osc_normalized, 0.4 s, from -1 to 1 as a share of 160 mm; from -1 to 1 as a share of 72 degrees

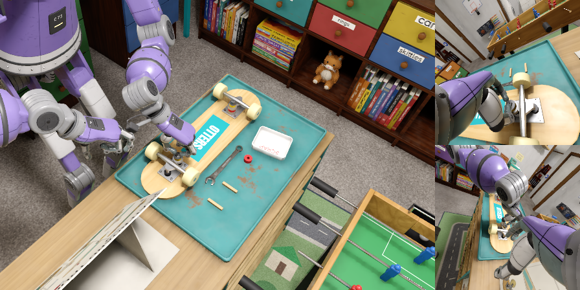R 332 -139 178, 0 0 -100, 50 87 0, 75, tips 15 2 124, 23 91 125, 6 92 125, -10 40 66. L 423 27 65, 0 -1 -100, -91 -42 1, 2, tips 17 -34 106, 19 -57 108, 6 -45 63, -10 -43 56. Base. Camera 827 -478 967, -30 53 -79, 80 59 9

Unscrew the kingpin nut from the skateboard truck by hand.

[0.000, 0.000, 0.000, 0.000, 0.000, 0.000, -0.55, 0.000, 0.000, 0.000, 0.000, 0.000, 0.000, 0.000, 0.000, 0.000, 0.000, 0.000, 0.000, -0.011, 0.003, 0.000, 0.002, -0.002, 0.177, 1.00, 0.000, 0.000, 0.000, 0.000, 0.000, 0.000, 0.000, 0.000, 0.000, 0.000, 0.000, 0.000, 0.000, 0.000, 0.000]
